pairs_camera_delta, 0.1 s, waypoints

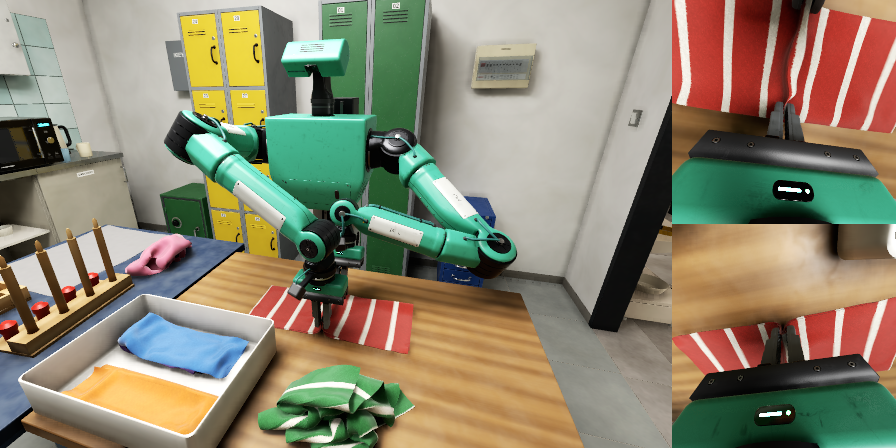R -31 223 726, 2 91 41, -96 -10 26, 10. L 9 175 843, -6 99 14, -96 -10 26, 4. Base. Camera 516, 0 -93 -38

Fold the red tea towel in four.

R: position x=+0 y=-15 z=-6 rotation rx=+0.1 ry=-0.1 rz=+0.0 grip=-5 | L: position x=+0 y=-14 z=-5 rotation rx=+0.1 ry=+0.2 rz=+0.1 grip=-1 | base forward=+0 left=+0 turn_left=+0.0
